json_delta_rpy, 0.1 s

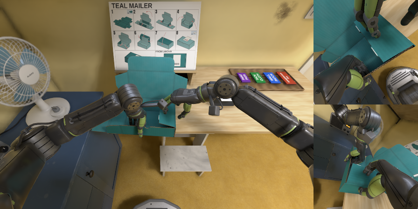R 453 -67 953, 0 25 -97, 34 91 24, 45, tips 15 17 125, 24 77 125, 6 76 125, -10 40 66, -21 39 59. L 407 66 878, -45 2 -89, -89 6 45, 8, tips 15 -34 124, 21 -55 124, 4 -57 123, -13 -58 121, -28 -58 109. Base. Head 0 49. Camera 100 -1 1410, 66 0 -75, 0 -100 0

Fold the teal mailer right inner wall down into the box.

{"right": {"position": {"x": 0.5, "y": 0.0, "z": -3.3}, "rotation": {"roll": -0.6, "pitch": -0.7, "yaw": 3.0}}, "left": {"grip": 0.09}}
